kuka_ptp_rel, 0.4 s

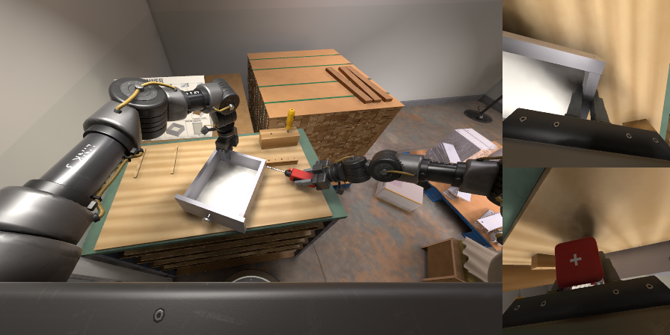R joints 74 55 -108 106 -17 3 -116, 519 -201 937, 28 70 -65, -93 37 -1, 42. L joints 91 1 -113 53 -72 14 35, 631 98 957, 0 0 -100, 94 -33 0, 15. Torso joints 825. Base. Head 0 52. Camera 125 0 1514, 61 0 -79, 0 -100 0

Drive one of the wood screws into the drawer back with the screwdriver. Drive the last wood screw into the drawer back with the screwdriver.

R: PTP_REL {A1 -0.01, A2 -0.30, A3 0.08, A4 -0.08, A5 -0.03, A6 -0.17, A7 0.16}
R: GRIP(31.8)
L: GRIP(0.0)
